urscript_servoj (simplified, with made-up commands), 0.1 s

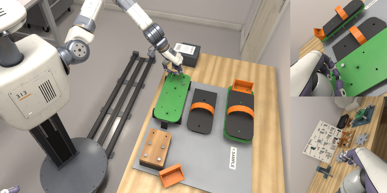R joints 25 69 7 142 -122 72 -43, 484 -255 328, 64 74 -20, 69 -67 -29, 96, tips 15 -12 123, 21 106 124, 4 106 125, -13 107 122, -28 104 102. L joints 36 126 -55 124 -101 35 -133, 363 538 125, 0 0 -100, -92 -40 0, 2, tips 18 -34 106, 18 -57 108, 7 -45 64, -10 -42 58, -22 -41 53. Torso joints 643. Base. Camera 788 -139 880, -43 48 -76, 75 66 -1
right: servoj([0.4399, 1.2020, 0.1280, 2.4744, -2.1368, 1.2547, -0.7581])
right: rq_move(0)
right: set_thumb([0.015, -0.012, 0.123])
right: set_index([0.021, 0.106, 0.124])
right: set_middle([0.004, 0.106, 0.125])
right: set_ring([-0.013, 0.107, 0.122])
right: set_little([-0.028, 0.104, 0.102])
left: servoj([0.6334, 2.1978, -0.9553, 2.1682, -1.7584, 0.6048, -2.3266])
left: rq_move(250)
left: set_thumb([0.018, -0.034, 0.106])
left: set_index([0.018, -0.057, 0.108])
left: set_middle([0.007, -0.045, 0.064])
left: set_ring([-0.010, -0.042, 0.058])
left: set_little([-0.022, -0.041, 0.053])
set_torso([0.643])
set_base([0.000, 0.000, 0.0000])

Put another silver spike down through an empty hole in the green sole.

right: servoj([0.4390, 1.2020, 0.1292, 2.4748, -2.1364, 1.2549, -0.7581])
left: servoj([0.6322, 2.1929, -0.9645, 2.1695, -1.7756, 0.5988, -2.3149])
left: rq_move(255)
left: set_thumb([0.018, -0.037, 0.105])
left: set_index([0.020, -0.054, 0.106])
left: set_ring([-0.010, -0.041, 0.058])
left: set_little([-0.021, -0.041, 0.052])
set_base([0.000, 0.000, 0.0002])
